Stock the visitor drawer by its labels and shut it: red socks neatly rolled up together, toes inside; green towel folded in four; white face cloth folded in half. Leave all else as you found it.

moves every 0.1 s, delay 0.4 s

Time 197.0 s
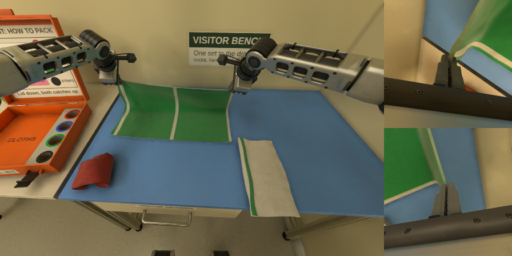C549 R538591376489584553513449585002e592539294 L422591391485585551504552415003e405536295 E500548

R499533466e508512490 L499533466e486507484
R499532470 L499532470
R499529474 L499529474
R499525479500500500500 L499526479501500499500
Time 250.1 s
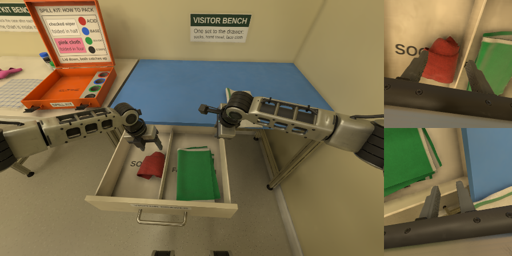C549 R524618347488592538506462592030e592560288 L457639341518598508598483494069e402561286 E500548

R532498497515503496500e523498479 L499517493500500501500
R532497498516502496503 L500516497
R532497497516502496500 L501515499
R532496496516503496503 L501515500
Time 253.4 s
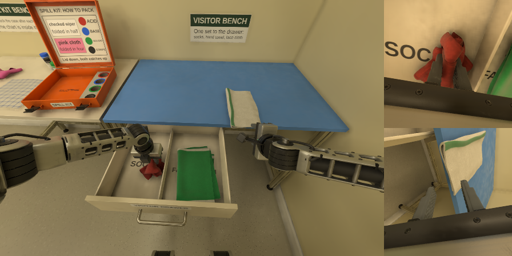C549 R558615343505556583504417556046e614561264 L457657335506599509600495494018e408569286 E500548

L499499499
L499490499
L498482500
L498477501
L499477500
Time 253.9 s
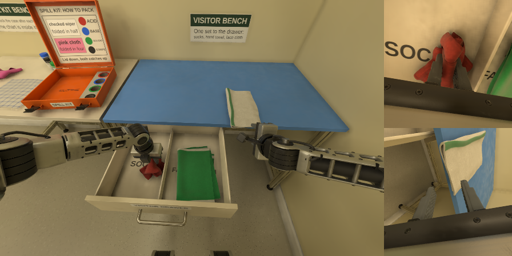C549 R558615343505556583504417556046e614561264 L457657335506599509600495494018e408568286 E500548

L499477500
L499481500
L500489500
hold
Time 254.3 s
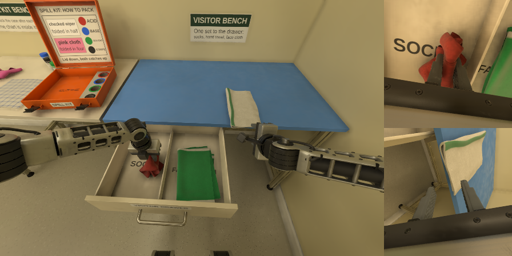C549 R558615343505556583504417556046e614561264 L456649335506599509600495494018e405565286 E500548

hold
hold
hold
hold
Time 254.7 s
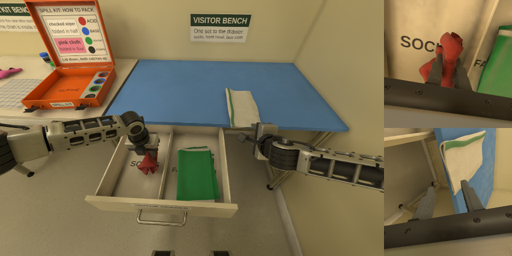C549 R558615343505556583504417556046e614561264 L456643335506599509600495494018e402562286 E500548

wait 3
R501510518504500500500 L498507500
R502520535507500500500 L495514500
R502522536505500499500e483513515 L490516501
R502516529e486508513 L486512501
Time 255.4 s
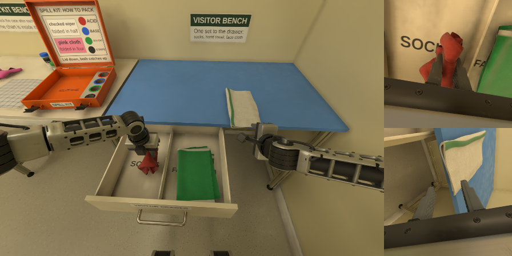C549 R558615343505556583504417556046e614561264 L456643335506599509600495494018e402562286 E500548

R501512524501500500500e488506511 L483509500
R501512519501500500480e489506509 L482509501
R501507512 L484509501
R501501504500500500482 L485510501
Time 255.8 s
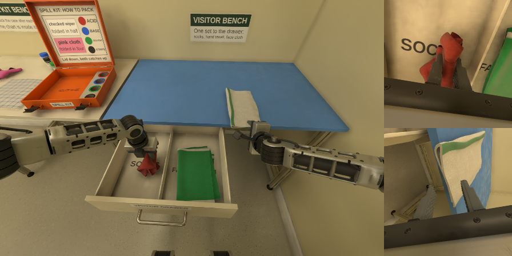C549 R559622357505551586503414550046e608566269 L452649335506599508600495494018e402564285 E500548

L488511500500500501500
R500499499500500500495 L490512501500500502514
R500499500500500500495
L498502500500500500517
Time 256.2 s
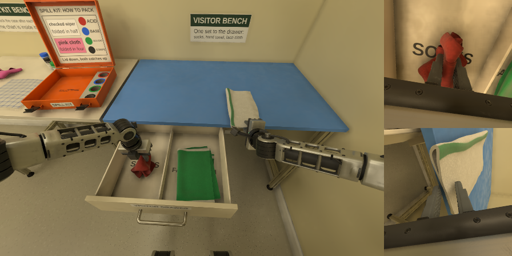C549 R559626362505550587503413550012e605568272 L446652336506599509600495494018e400565283 E500548

R500499500 L500499499500500500500
L500498500500500500512
R500500500500500500490 L500498500
R500500500 L500497500
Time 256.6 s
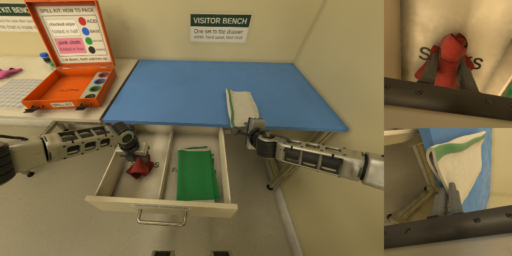C549 R559625362505550587503413549005e605567272 L443656336504600509600496494047e401566282 E500548

L500491500
L500484501
L500479501
L500476502500500501500e494486503
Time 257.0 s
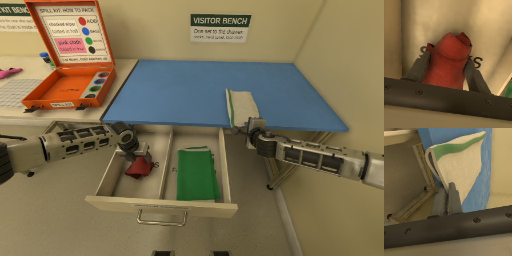C549 R559625363505550587503413550004e606567272 L442655336504600509600496493062e400566282 E500548

L501473505500500502500
L502469508
L502466508500500502500
L502467508500500502500
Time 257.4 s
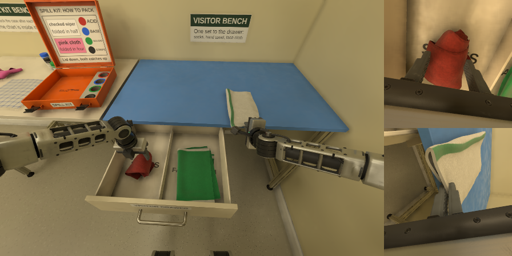C549 R559624362505550587503413550004e606567272 L442648336504600509600496494062e398563282 E500548

L502480505
hold
L500500501
hold
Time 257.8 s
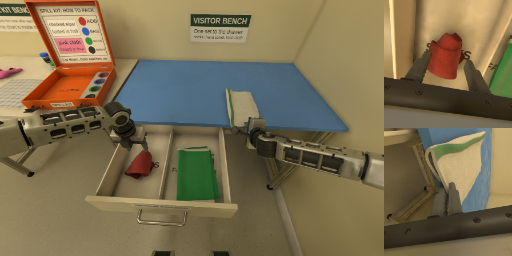C549 R559625362505550587503413550004e606567272 L443633340501600509600499494062e396556284 E500548

hold
L500500500
R500490502497500500500 L499493491499500500500
R501472506492500501500 L497480474498500501500
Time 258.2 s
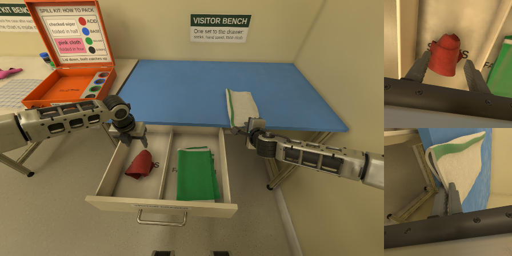C549 R559625362505550587503413550004e606567272 L443631340501600509600500494062e396555285 E500548

R501457510489500501500 L495474460497499501489
R500452510489500500500 L494480453496500500500e476487479
R500453510489500500500 L495490450495500500483e478490478
R500454509488500501500 L495497447495500500500e481493477
R500453509488499502500 L495500445495500500484
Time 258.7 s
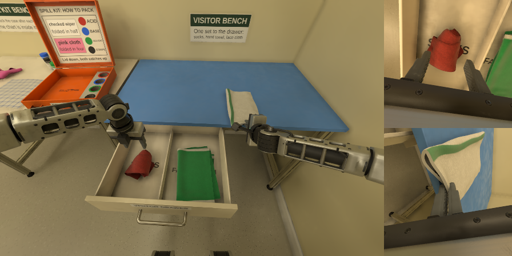C549 R559617364505556583504417556004e608560274 L443626333500600507600500494062e390552280 E500548

R500453508488499503500 L495500445495500500500
R500454507487499503500 L495501445495500500488
R500454506487498503500 L495502446495500500500
R500453506488498504500 L496510454497500500494
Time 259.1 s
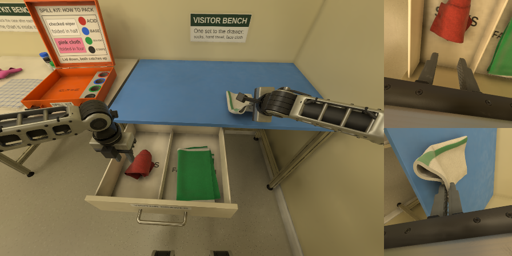C549 R560599368505567574504426567004e609550278 L441622315500600502600500494036e383549273 E500548

R500453506488498504500e488473514 L497522466500500500500
R500453506487498504500 L498536478502500500500
R500452505487498504500 L499546487504500500500
R500463504490498503500 L500539493e504513502
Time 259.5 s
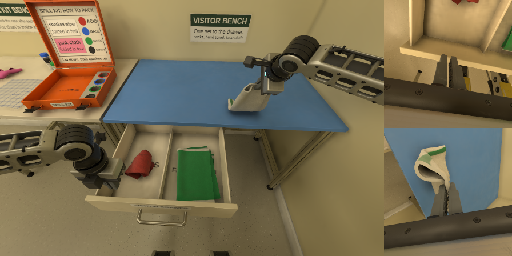C549 R560577371499580560505441580004e606537284 L438622289500600495600500494000e376548260 E500548

R500482502 L500520497502500500500
hold
hold
hold
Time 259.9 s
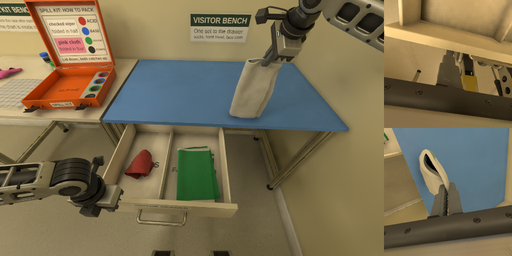C549 R560559373493589546506454589004e600529289 L437636281500600499600500494000e376552257 E500548

hold
R500500500
hold
hold
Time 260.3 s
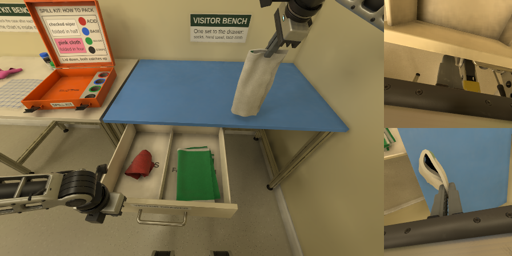C549 R560554374492590543505458590004e598526290 L437641280500600500600500494000e377554258 E500548

hold
hold
hold
hold
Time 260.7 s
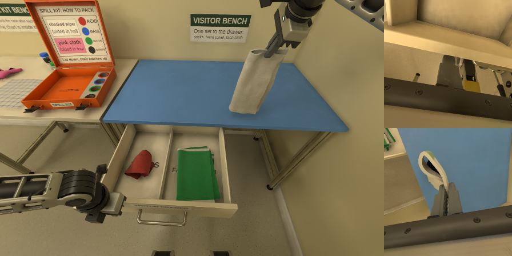C549 R560554374492590543505458590004e598526290 L437641280500600500600500494000e377554258 E500548

hold
hold
hold
hold
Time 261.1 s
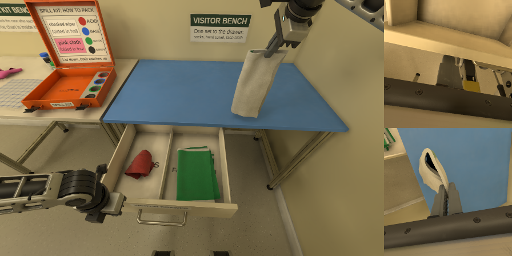C549 R560554374492590543505458590004e598526290 L437641280500600500600500494000e377554258 E500548

hold
hold
hold
hold
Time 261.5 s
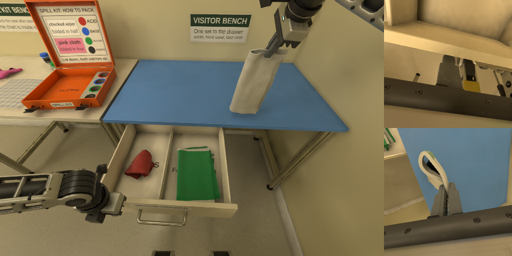C549 R560554374492590543505458590004e598526290 L437641280500600500600500494000e377554258 E500548

hold
hold
hold
hold
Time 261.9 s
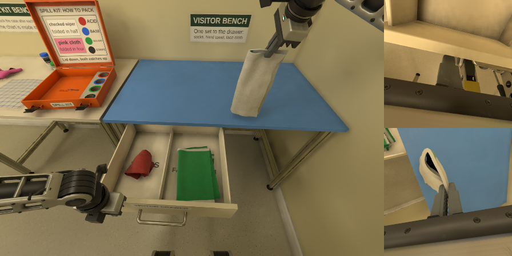C549 R560554374492590543505458590004e598526290 L437641280500600500600500494000e377554258 E500548

hold
R478502493497500502500
R455504487494499503500
R443505484493499503500
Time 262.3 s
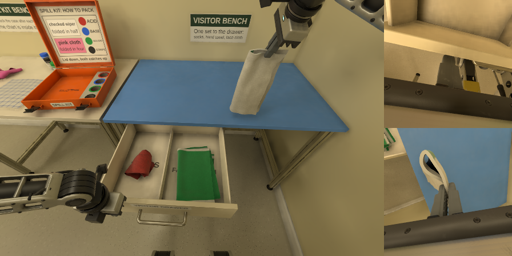C549 R560554374492590543505458590004e598526290 L437641280500600500600500494000e377554258 E500548

R444505484493499504500
R446506484493499504500e475498513
R446506485493498504500
R450510487494498504500
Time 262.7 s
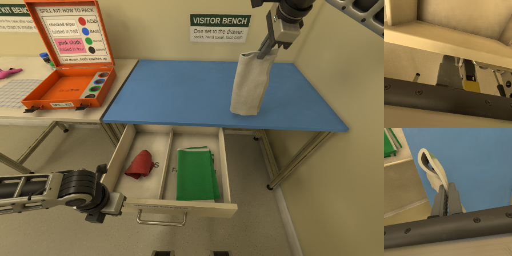C549 R548555371489592538506462592004e592526294 L437641280500600500600500494000e377554258 E500548

R457518489494499503500
R467530494495500502500
R476539499496500502500
R484548502497500501500
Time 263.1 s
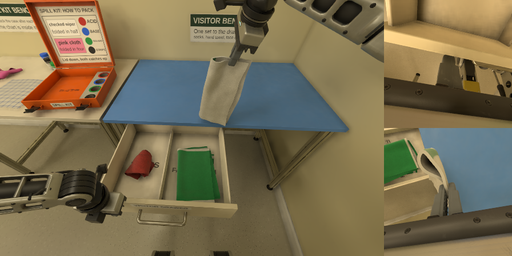C549 R524558364483594529506471596004e581527300 L437641280500600500600500494000e377554258 E500548

R490551503498500500500e492523501
R493549499e496520500
R496543494499500501500
R497532480
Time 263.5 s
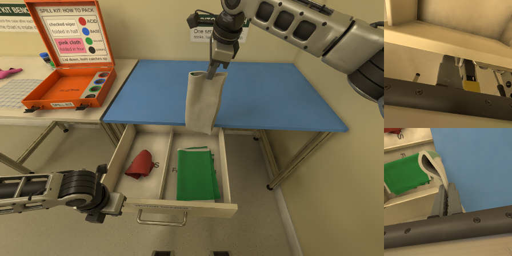C549 R512572363480595523506478597004e574535302 L437641280500600500600500494000e377554258 E500548

R497522467498500500500
R496515458
R496513455497500500500
R496514454
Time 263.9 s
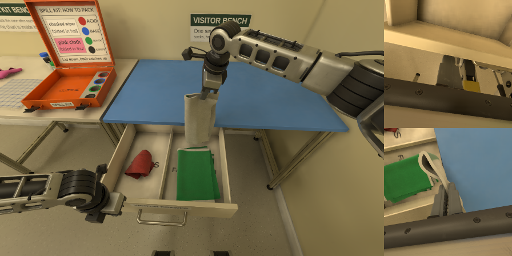C549 R509591361480596521506480598004e575543301 L437641280500600500600500494000e377554258 E500548

R495517455497499500500e511507494
R495521457496499500500
R495524459496500500500
R494529462496500500500
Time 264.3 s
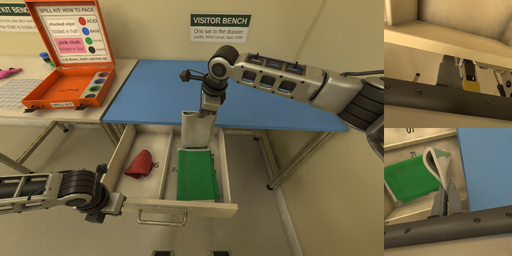C549 R507597346480596520507481598004e581546299 L437641280500600500600500494000e377554258 E500548

R494532465496500500500
R495534467495500501500
R495536468495500501500
R495537470495500500500
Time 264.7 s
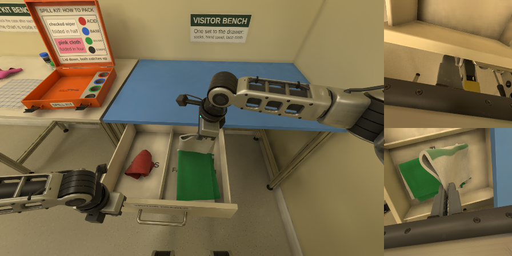C549 R505608325480597516506485599004e584553295 L437641280500600500600500494000e377554258 E500548

R495538471496500500500
R496539474496500500500
R497539477496500500500e495518492
R497536483496500501500
